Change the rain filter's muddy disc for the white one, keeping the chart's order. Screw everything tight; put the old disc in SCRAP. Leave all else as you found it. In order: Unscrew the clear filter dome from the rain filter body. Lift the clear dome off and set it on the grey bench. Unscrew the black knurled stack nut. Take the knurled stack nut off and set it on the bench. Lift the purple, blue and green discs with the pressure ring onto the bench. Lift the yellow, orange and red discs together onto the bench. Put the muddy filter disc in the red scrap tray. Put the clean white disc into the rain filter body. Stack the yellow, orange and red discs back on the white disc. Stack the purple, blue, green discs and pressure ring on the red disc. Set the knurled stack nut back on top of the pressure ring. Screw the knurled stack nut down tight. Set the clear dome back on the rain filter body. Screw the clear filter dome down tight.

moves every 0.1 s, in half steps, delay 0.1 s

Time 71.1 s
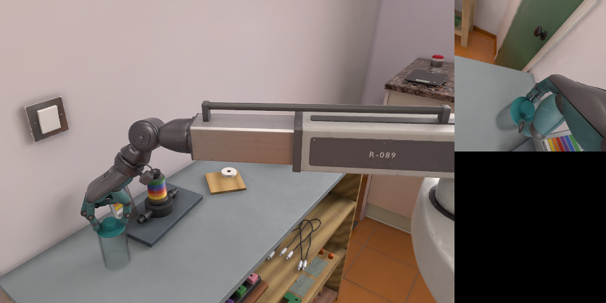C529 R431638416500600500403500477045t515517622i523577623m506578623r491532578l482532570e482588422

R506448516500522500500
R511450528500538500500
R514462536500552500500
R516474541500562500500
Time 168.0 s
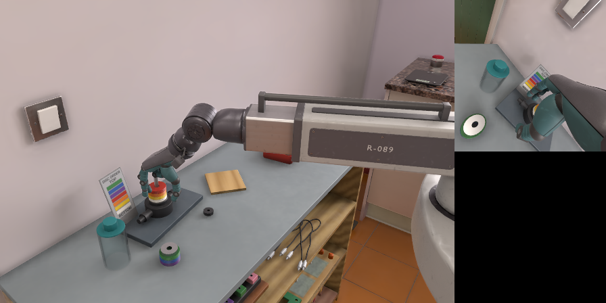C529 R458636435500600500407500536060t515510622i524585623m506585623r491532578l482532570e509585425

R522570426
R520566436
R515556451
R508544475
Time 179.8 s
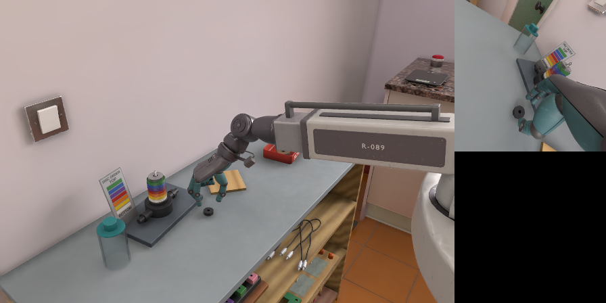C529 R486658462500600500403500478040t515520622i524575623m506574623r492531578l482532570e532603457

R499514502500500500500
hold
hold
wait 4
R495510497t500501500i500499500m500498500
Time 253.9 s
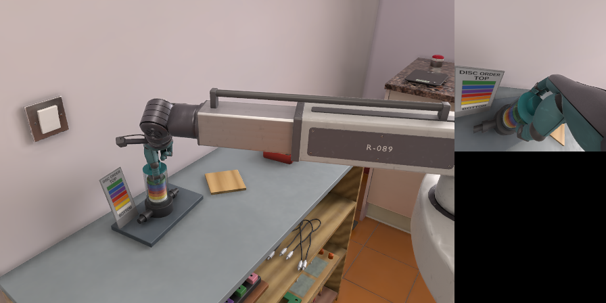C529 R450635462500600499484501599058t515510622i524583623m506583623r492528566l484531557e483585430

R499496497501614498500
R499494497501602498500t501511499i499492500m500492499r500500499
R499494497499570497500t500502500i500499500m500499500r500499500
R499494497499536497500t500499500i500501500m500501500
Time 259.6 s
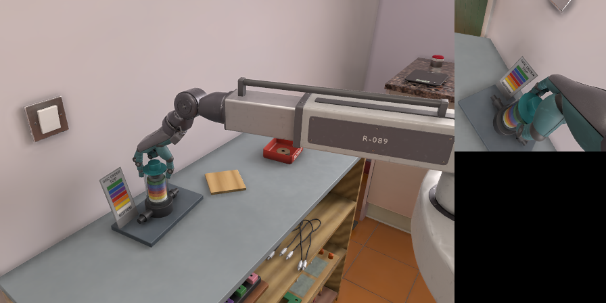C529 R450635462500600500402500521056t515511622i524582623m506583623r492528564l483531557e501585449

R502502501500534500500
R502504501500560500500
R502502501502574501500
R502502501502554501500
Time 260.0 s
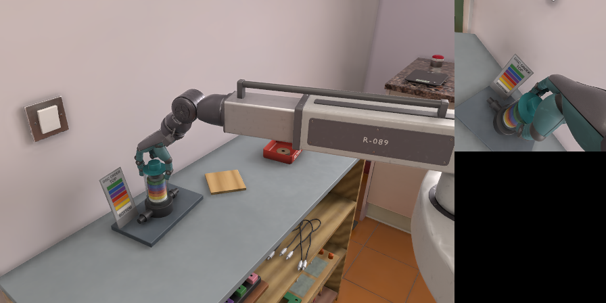C529 R450635462501600500410501543056t515511622i524582623m506583623r492528564l483531557e500585444

hold
hold
hold
R503502499502516501500
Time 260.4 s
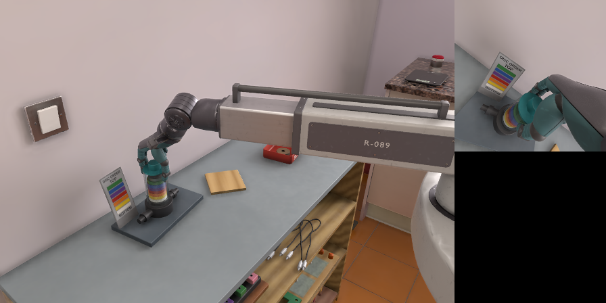C529 R450635462501600500422500563056t514511622i524582623m506583623r492528564l483531557e498585439

R503504499500536500500
R503504499500562500500
R503502499500576500500
R504502500502556501500t506528494m499478495
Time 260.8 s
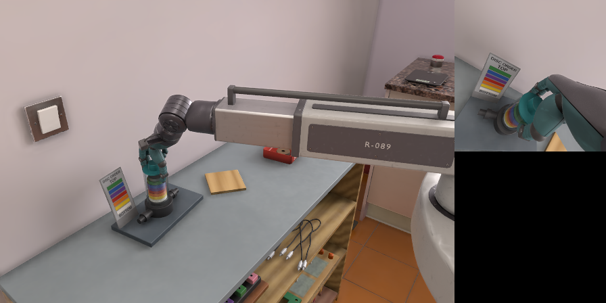C529 R450635462501600499440501580056t513512622i524582623m507584623r492528564l483531557e494585435

R504502500
Rt511528494i497485499
hold
Rt510521497i497489500m498483497
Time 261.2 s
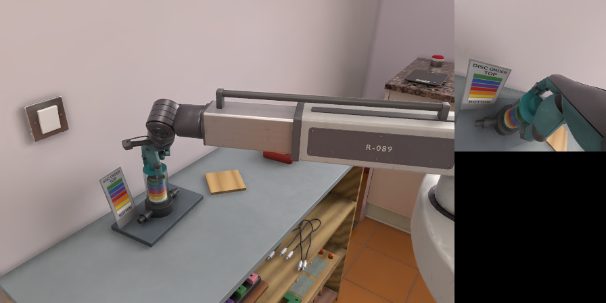C529 R450635462500600500459500591056t509512622i525582623m508584623r492528564l483531557e489585431

Rt503507499i499496500m499494499r500500499
Rt499500500i500501500m500501500r500500499l500500499
Rt500499500r499500500l499500500
Rt500499500r499500500l500500501
Rt500499500i499500500m499500500r500500501l500500501
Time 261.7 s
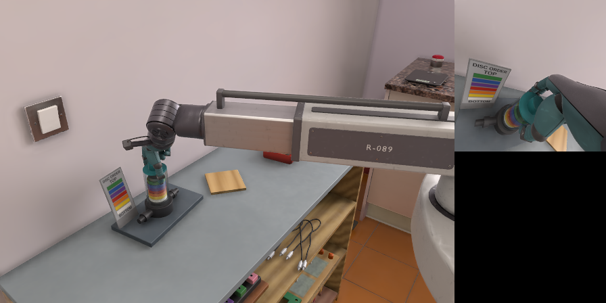C529 R450635462500600500460500592060t509511622i526585623m509587623r492528564l482531556e489585431

Rt500497500i499501500m500502500r501500500l501500500
Rt502493500i498506500m499506500r500500503l500500502
Rt504492500i498509499m499508500l501499506
Rt505494500i497508499m499505500r499502509l500501510
Ri498504499m499501500l500500506
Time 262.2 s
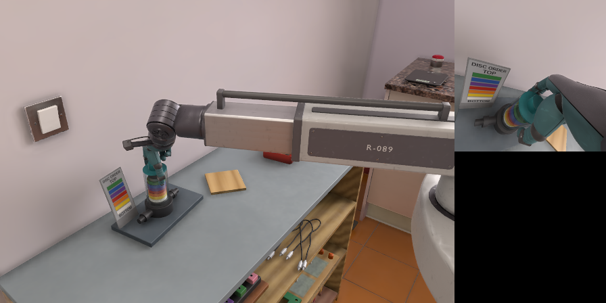C529 R450635462500600500461500592072t511504622i525591622m508592623r492528567l483531559e489585431

Rt502499500i499500500r500501505
R499498502t501500500i501498501r500501503l500501502
R499484502t501500500r500501504l500502506
R499468502
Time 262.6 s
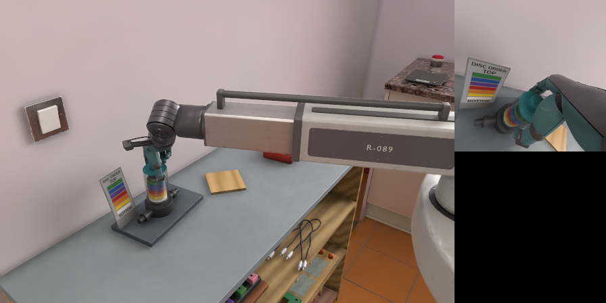C529 R450635462500600500461500592077t514502622i523594622m507594623r492530575l482531565e489585431

R499450502
R499438502
R502432501500498500500l500500501
R510434498500492500500
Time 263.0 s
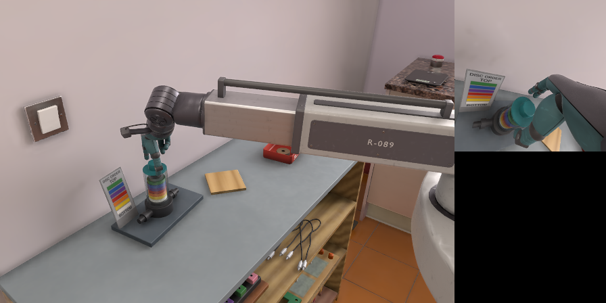C529 R450625462500600500461500592077t515502622i524593622m507594623r492531579l482533570e489577431

R523442493500480500500
R534452490500470500500
R540462486498466499500
R542466487498464499500
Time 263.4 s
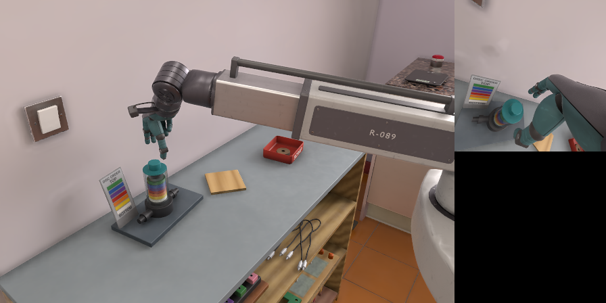C529 R455613460500600500449500586076t515502622i524593622m507594623r492531579l482532571e496567431

R542468487500462500500
R540470486500464500500
R534476490500470500500
R523482493500478500500
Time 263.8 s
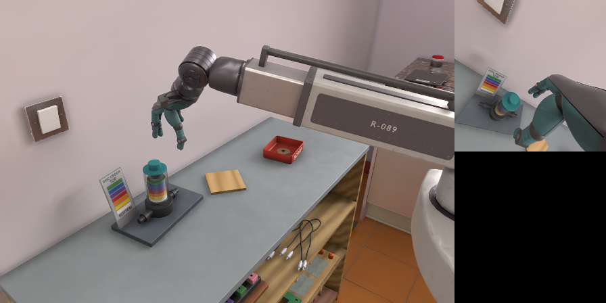C529 R463606456500600500428500570076t515502622i524593622m507594623r492531579l482532571e509561432

R511492496
hold
R499500502
hold
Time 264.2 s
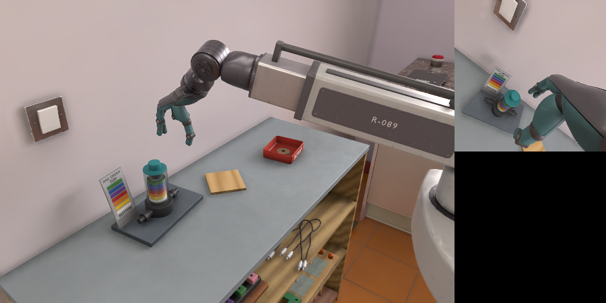C529 R467604455500600501422500562076t515502622i524593622m507594623r492531579l482532571e514559433

hold
hold
hold
hold
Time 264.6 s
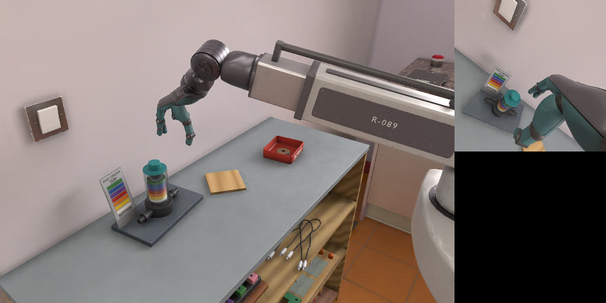C529 R467604455500600501422500562076t515502622i524593622m507594623r492531579l482532571e514559433

hold
hold
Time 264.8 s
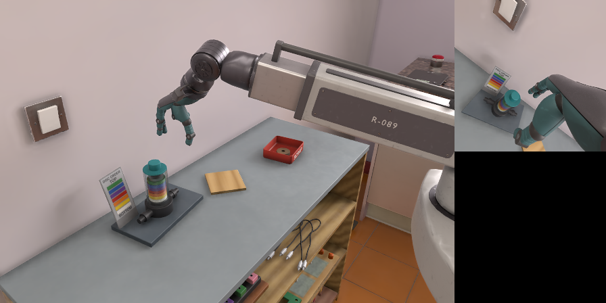C529 R467604455500600500422500562076t515502622i524593622m507594623r492531579l482532571e514559433

hold
hold
hold
hold
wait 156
done
